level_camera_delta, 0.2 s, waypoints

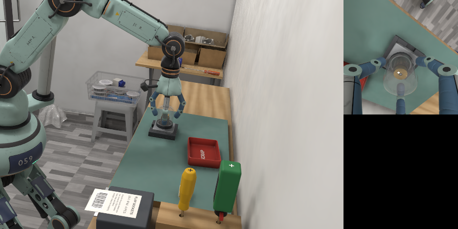R 40 518 1063, 1 100 -1, 7 0 100, 67, tips 0 -41 147, 37 20 147, -36 21 146. Base. Camera 606, 5 43 90, 99 -12 0

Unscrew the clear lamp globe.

R500500500500555500501t500499500i501501500m500500500 B500500500
